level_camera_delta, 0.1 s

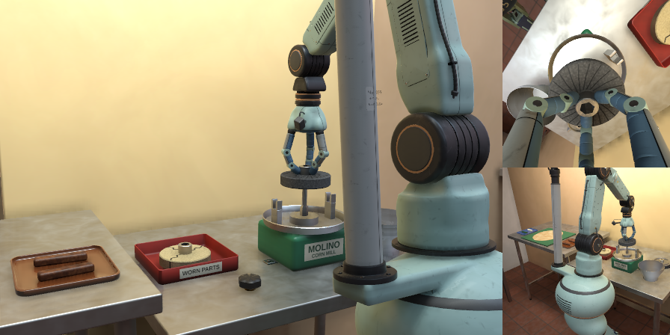R 133 211 1170, 0 100 0, -68 0 74, 25, tips 0 -20 145, 19 11 146, -18 10 146. Base. Camera 1232, 0 18 98, 100 -1 0

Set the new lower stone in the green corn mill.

R500520499500501500485t500525485i469480477m531484478 B500500500
